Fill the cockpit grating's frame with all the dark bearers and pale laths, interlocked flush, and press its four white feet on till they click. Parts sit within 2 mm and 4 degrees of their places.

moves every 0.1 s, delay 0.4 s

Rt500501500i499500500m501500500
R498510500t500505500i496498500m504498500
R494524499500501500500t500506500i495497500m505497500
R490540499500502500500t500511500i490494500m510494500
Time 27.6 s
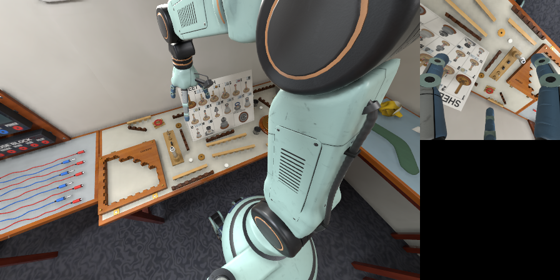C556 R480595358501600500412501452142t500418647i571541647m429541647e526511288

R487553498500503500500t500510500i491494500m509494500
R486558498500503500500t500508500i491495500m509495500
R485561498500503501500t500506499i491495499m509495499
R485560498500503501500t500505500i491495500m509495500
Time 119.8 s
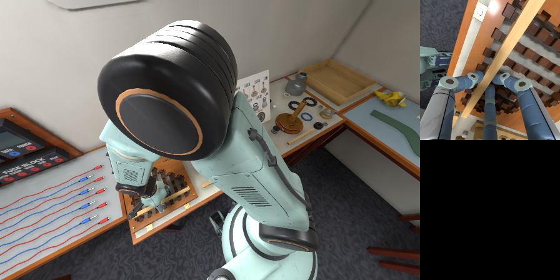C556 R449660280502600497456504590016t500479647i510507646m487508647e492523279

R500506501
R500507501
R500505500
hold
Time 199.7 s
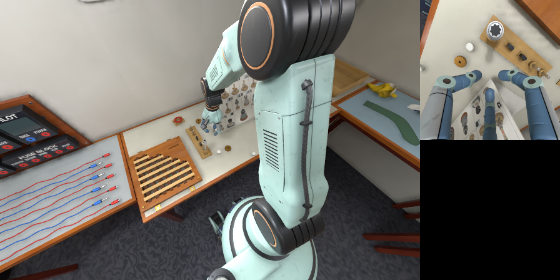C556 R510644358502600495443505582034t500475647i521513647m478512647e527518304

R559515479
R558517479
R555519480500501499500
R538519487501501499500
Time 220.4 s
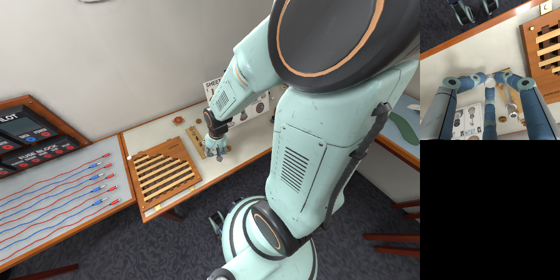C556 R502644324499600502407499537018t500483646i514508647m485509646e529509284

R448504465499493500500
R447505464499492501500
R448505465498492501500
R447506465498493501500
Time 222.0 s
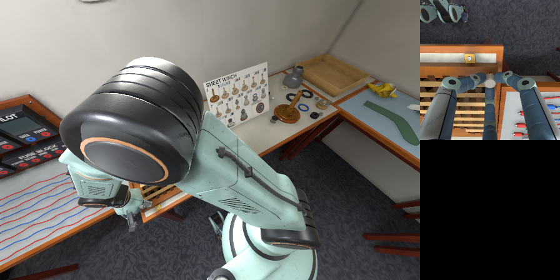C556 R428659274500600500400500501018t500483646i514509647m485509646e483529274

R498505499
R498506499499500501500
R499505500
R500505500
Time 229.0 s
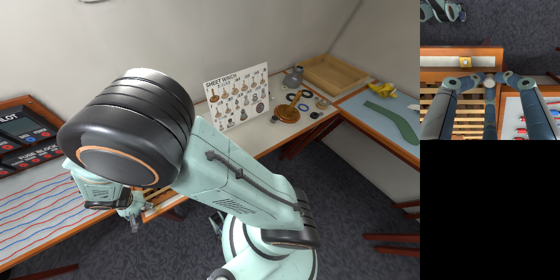C556 R428663274499600501400499501020t500482647i514508647m484509647e481532274

R500498500t500503499
R500497500
hold
R500498500
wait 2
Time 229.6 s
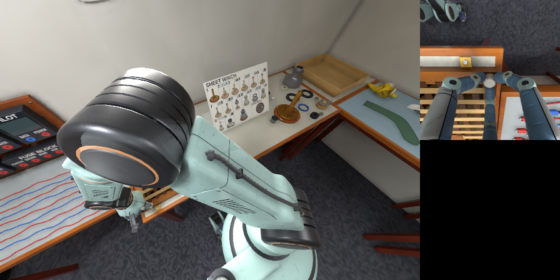C556 R428663274500600501400500501019t500483647i514509647m484509646e481531274

Rt500502499i498499499m502498499
Rt500501500i499500500m501499500
Rt500499500i501501500m499501500
Rt500497500i503502500m497502500
Rt500495500i505502500m496503500
Ri505502500m497502500
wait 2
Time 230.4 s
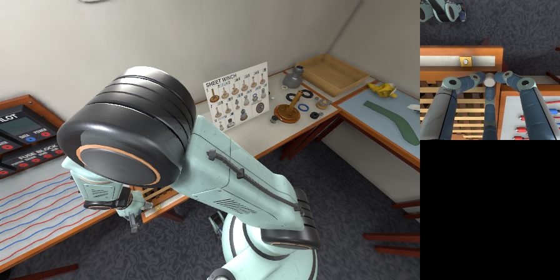C556 R428662274499600501400499501021t500481647i515509647m483510647e481531274

R500499500t500499499i501501500m499500500
R500491500
R502484502
R513482509
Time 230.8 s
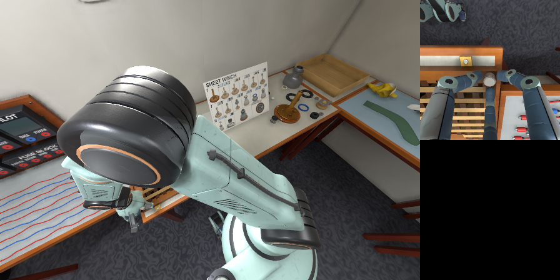C556 R428662274499600501400499501030t500477647i520511647m480512647e481531274

R525483518500499500500i501500500
R537482526500498500500
R546481533
R550482535501498500500
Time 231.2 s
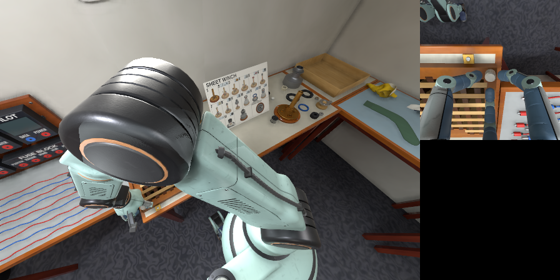C556 R430656276499600501400499501032t500476646i521512647m479512647e486527275

R551483536t500499500m499501500
R551484536501498500500
R551485536
R551485537501498499500
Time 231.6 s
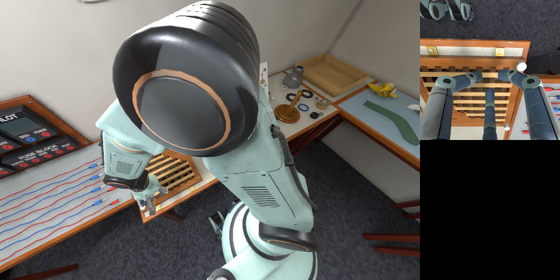C556 R449649289498600501400498498032t500476646i521512647m479512647e502517279

R552485538501498499500
R552486537501498500500
R552487538
R551488539501498499500
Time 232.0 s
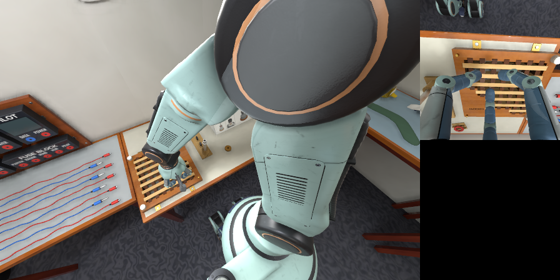C556 R471642304498600501400498495034t500475646i521512647m478513647e520510280

R550489541501498499500
R548493542501498499500
R546496543
R540498539501499499500
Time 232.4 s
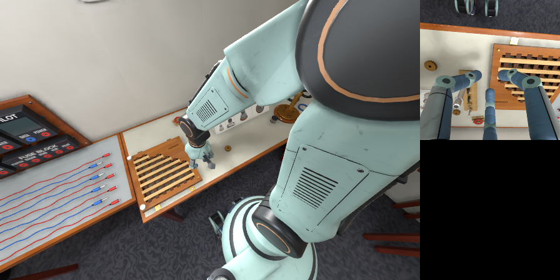C556 R494636320497600502400497492034t500475646i521512647m478513647e532507277

R530499530501499499500
R517500517
R506500506
hold
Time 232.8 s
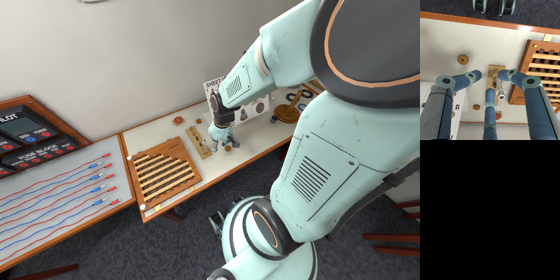C556 R513634337496600502401496490034t500475646i521512647m478513647e535508280

hold
hold
B501498500
B501494500
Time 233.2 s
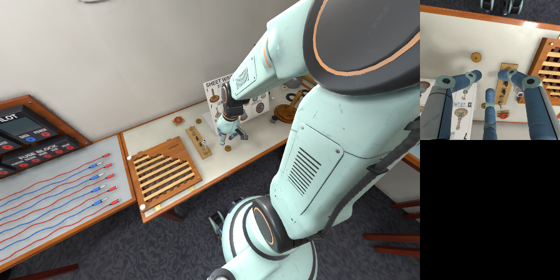C556 R518634341497600502401497490034t500475646i521512647m478513647e535508282

B502490500
B503486500
B504483500
B504479500
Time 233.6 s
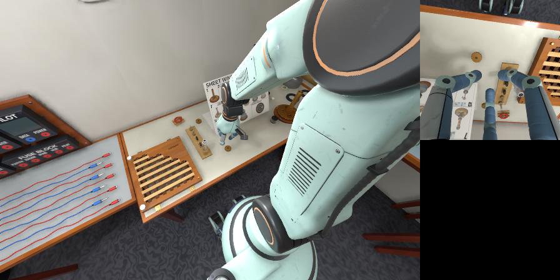C556 R518634341497600502401498490034t500475646i521512647m478513647e535508283

B505476500
B505473500
B506471500
B507468501
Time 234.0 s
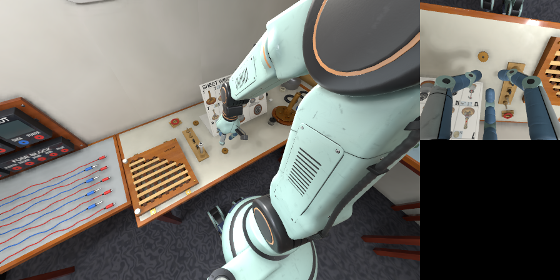C556 R518634341497600502401498490034t500475646i521512647m478513647e535508282

B507466501
B507464500
B507463500
B508462500
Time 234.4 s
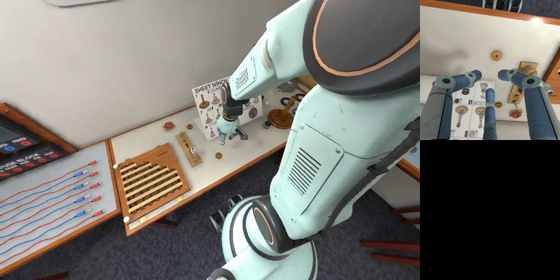C556 R518634341497600502401498490034t500475646i521512647m478513647e535508283

B508461500
B508461500
B508463501
B508463501
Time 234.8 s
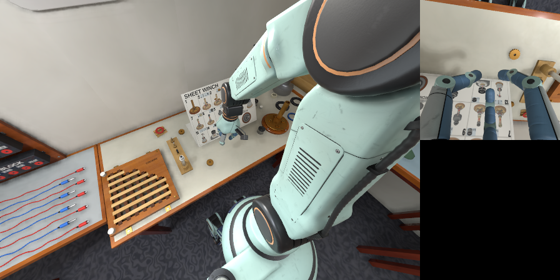C556 R518634341497600502401498490034t500475646i521512647m478513647e535508283

B507465500
B507466500
B507468500
B506470500
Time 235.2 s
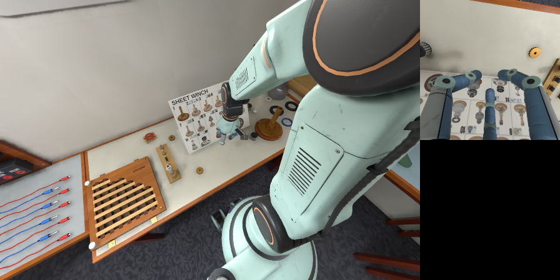C556 R518634341497600502401498490034t500475646i521512647m478513647e535508282

B505473500
B505476500
B504479500
B504482500
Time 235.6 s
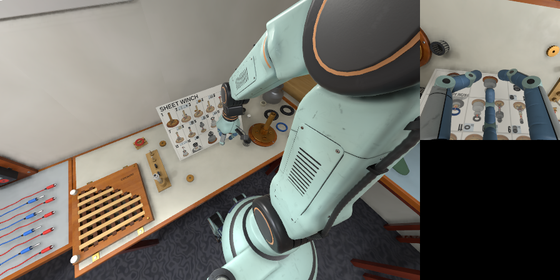C556 R518634341497600502401498490034t500475646i521512647m478513647e535508282

B503486500
B502491500
B501494500
hold
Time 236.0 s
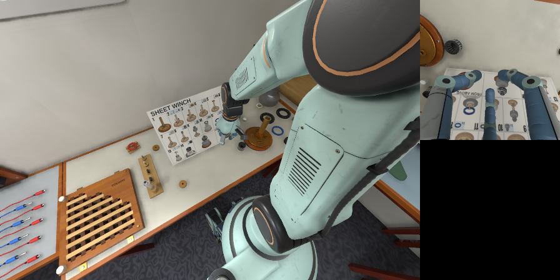C556 R518634341497600502401497490034t500475646i521512647m478513647e535508282

hold
hold
hold
hold
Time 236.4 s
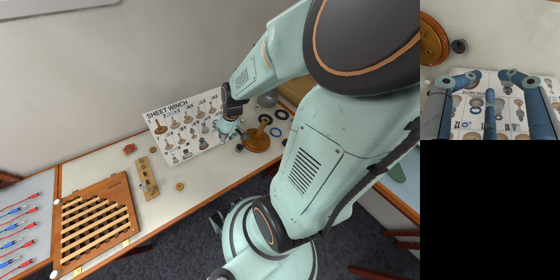C556 R518634341497600502401498490034t500475646i521512647m478513647e535508282

R502500502
R510500512
R520501524500499500500
R530502535
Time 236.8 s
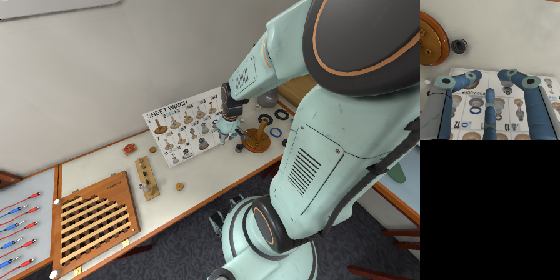C556 R518634341497600502401498490034t500475646i521512647m478513647e535508282

R536502543500498500500
R538503547
R537504548501498500500
R535505550501497499500
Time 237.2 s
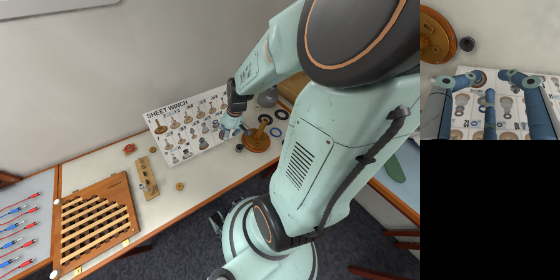C556 R526634350497600502401497489034t500475646i521512647m478513647e536510289

R530507552501497499500
R519511554500497499500
R509515556500496499500
R499519556501494499500
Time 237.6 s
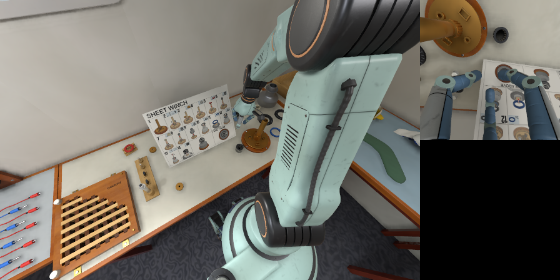C556 R542635371497600501401497485034t500475646i521512647m478513647e540517305

R493521557501494499500
R489523557500494499500
R487524555500494498500
R487527553501494497500
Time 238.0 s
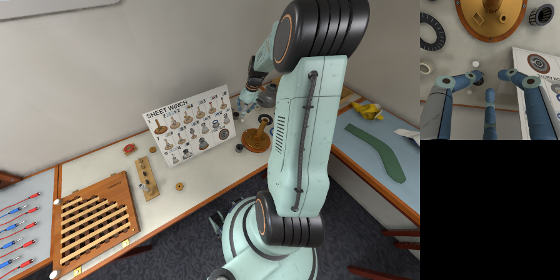C556 R547641395497600500402498479034t500475646i521512647m478513647e543530323

R487528549502494497500
R490525533501496499500
R494519516501498501500
R497510505
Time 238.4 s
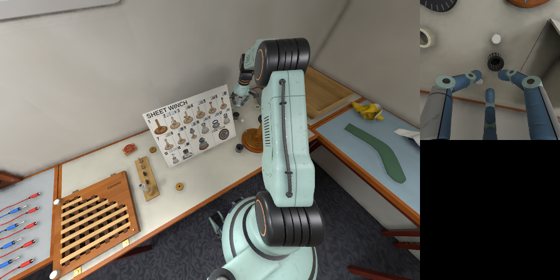C556 R543652419500600499404500470034t500475646i521512647m478513647e541553341

R499503501501500501500
hold
hold
R499511501
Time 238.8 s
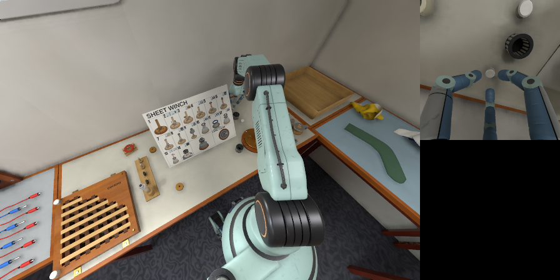C556 R541660428501600500406500467034t500475646i521512647m478513647e541567347

R498521501
R498523500
R499517500t500505500i495497500m505497500
R500510500
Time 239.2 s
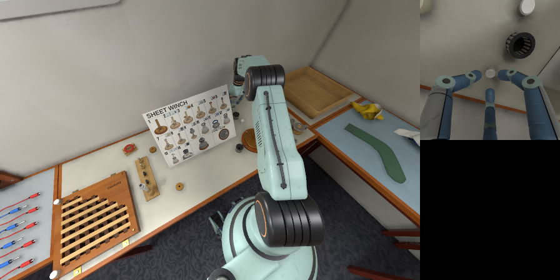C556 R541661428500600500406500467034t500475646i521512647m478513647e541568347

Rt500505500i495497500m505497500
Rt500505500i494497499m505497499
Rt500505500i494497499m505497499
Rt500505500i497499500m505497500
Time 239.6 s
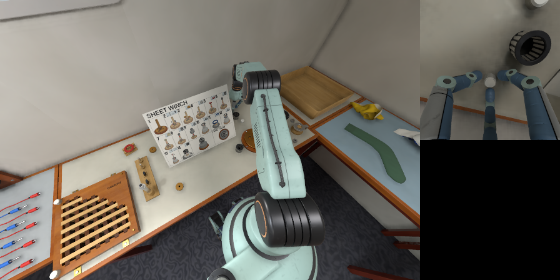C556 R540669428500600500406500467027t500479646i518510647m481511647e541573349

Rt500502499i496498498m503498498
Rt500504497i493496496m506496496
R500499500m506497496
R500492500t500504498i494497497
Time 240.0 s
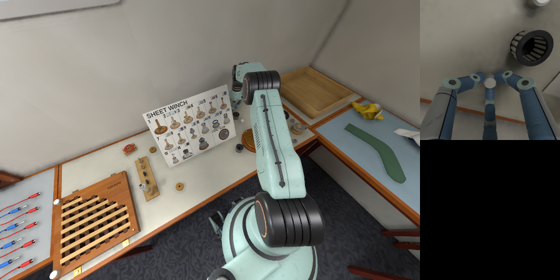C556 R540669429500600500406500467019t500483647i515508647m484509647e541573349

R500483500
R500473500
R500469500
R500478500
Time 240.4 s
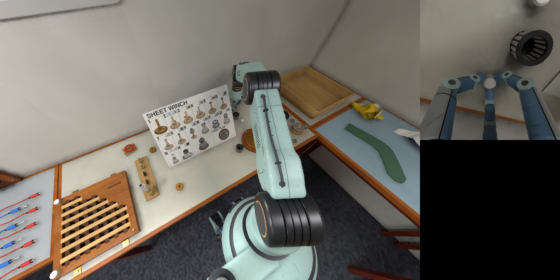C556 R540668428500600500406500467018t500483646i514508647m485508646e541572348

R500493500
hold
hold
hold
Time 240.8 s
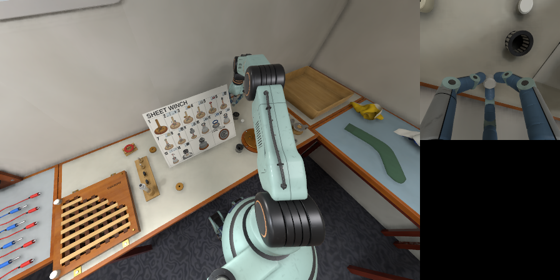C556 R540657429500600500406500467018t500483646i514508647m485508646e541566347

hold
R500500499
hold
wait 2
R503491487
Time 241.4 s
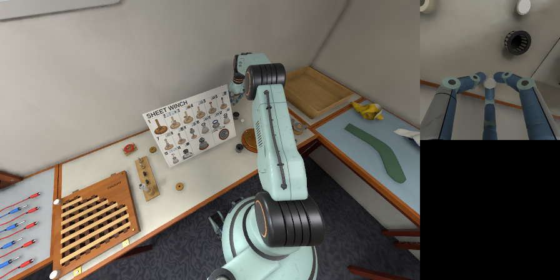C556 R540657428500600500406500467018t500483646i514508647m485508646e541566346

R506481471500500501500
R509471457
R511469448500501501500
R510468444500501501500
R507470443500500501500
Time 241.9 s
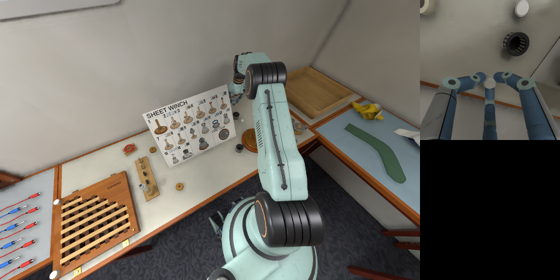C556 R541654424500600500406500467018t500483646i514508647m485508646e541556342

R499473442500500501500i495496497m505499498
R489476442499500501500
R474483446499499501500
R460491452498498500500
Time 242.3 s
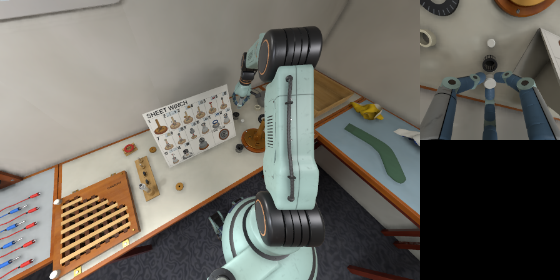C556 R545641402498600502405499467018t500483646i514508647m485508646e542531324

R450497459498497499500
R445500463
R443502465499498500500
R443503466498498500500
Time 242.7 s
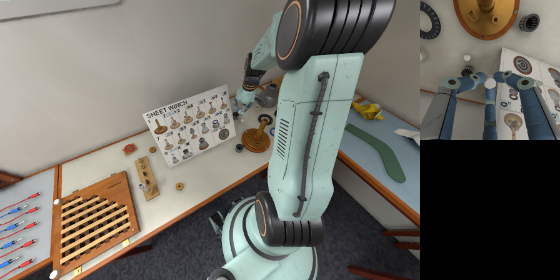C556 R537633378497600502406498467018t500483646i515507646m485509646e537518306

R443504467498498500500i494498497m504497498
R441504468499497500500
R443504468499497500500
R442504468499498500500
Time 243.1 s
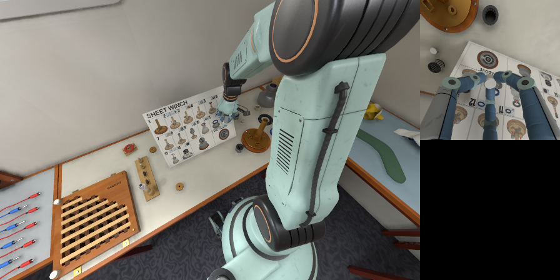C556 R514633362498600501407499463018t500483646i515507646m485509646e530514297

R442504468499498500500
R442504469499498501500
R441505469499498501500
R441506471499498500500
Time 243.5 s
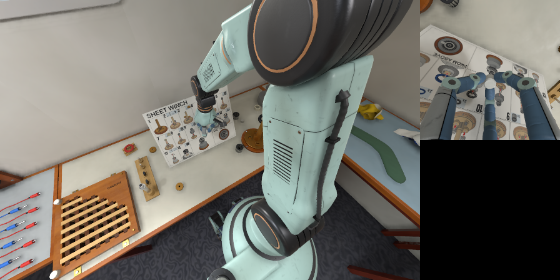C556 R489635348500600500408500460018t500483646i514508646m485509646e522514294

R441507473499498500500
R439508474498498500500
R439510477499498500500
R438513479499498500500
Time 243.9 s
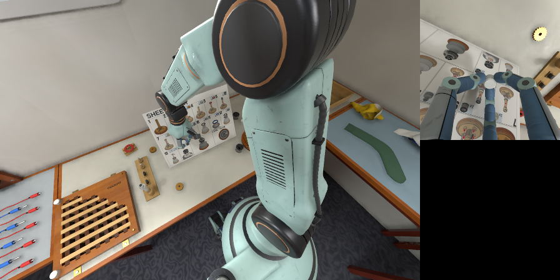C556 R464636335500600500410500457018t500483646i514508646m485509646e511517293

R438514482499498500500
R438515484499498500500
R438517485
R439520485499499500500
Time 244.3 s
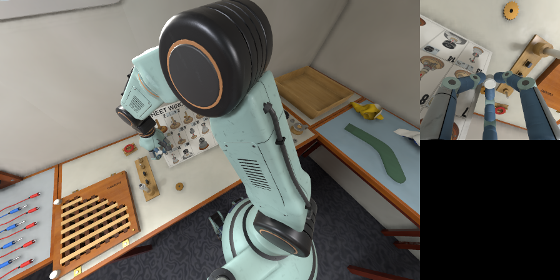C556 R438640324502600499411501454018t500483646i514508646m485509646e495527293

R440523485500498499500
R445525487500498498500
R463523492500499500500
R482519497499500503500
